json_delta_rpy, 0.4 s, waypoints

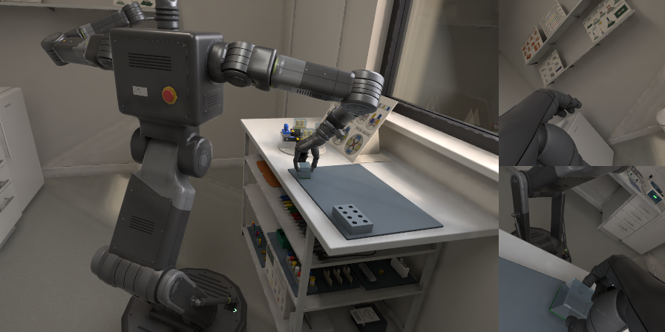R 280 -368 868, 0 0 -100, -41 91 0, 22, tips 15 20 124, 16 70 125, 7 44 72, -10 40 64, -21 39 58. L 376 500 1273, 33 47 -82, -47 -67 -57, 96, tips 15 12 123, 21 -106 124, 4 -106 125, -13 -107 122, -28 -104 102. Base. Camera -824 -607 1367, 84 35 -41, 40 -91 4

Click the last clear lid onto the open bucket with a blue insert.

{"right": {"position": {"x": 7.9, "y": 4.3, "z": 39.4}, "grip": 0.06, "thumb": {"thumb_x": 2.1, "thumb_y": 26.5, "thumb_z": -7.1}, "index": {"index_x": 3.6, "index_y": -25.1, "index_z": -7.1}, "middle": {"middle_x": 0.0, "middle_y": 0.0, "middle_z": -4.0}, "ring": {"ring_x": 0.1, "ring_y": -0.1, "ring_z": -4.0}, "little": {"little_x": 1.0, "little_y": 1.0, "little_z": -3.0}}, "left": {"position": {"x": 0.0, "y": -0.1, "z": 0.0}, "rotation": {"roll": 0.0, "pitch": 0.1, "yaw": 0.0}}, "base": {"forward": 0.0, "left": -0.1, "turn_left": 0.0}}
